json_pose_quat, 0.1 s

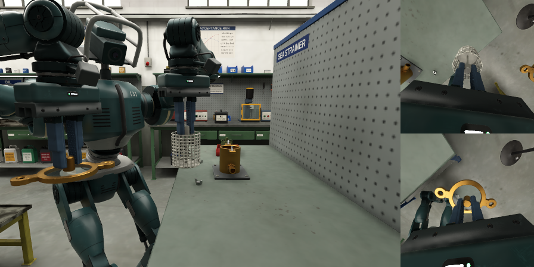R 476 -252 217, 0 -1 -100, 38 -92 1, 17. L 505 -16 247, 1 1 -100, -21 -98 -1, 15. Base. Camera 879 -341 315, -70 70 -16, 71 71 0
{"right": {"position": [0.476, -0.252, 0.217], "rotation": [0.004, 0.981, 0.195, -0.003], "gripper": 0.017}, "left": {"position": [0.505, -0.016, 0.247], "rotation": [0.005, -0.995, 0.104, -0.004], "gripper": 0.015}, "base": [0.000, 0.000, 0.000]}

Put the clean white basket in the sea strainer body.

{"right": {"position": [0.476, -0.251, 0.219], "rotation": [0.005, 0.981, 0.196, -0.003], "gripper": 0.009}, "left": {"position": [0.505, -0.015, 0.247], "gripper": 0.007}, "base": [-0.002, 0.003, 0.048]}
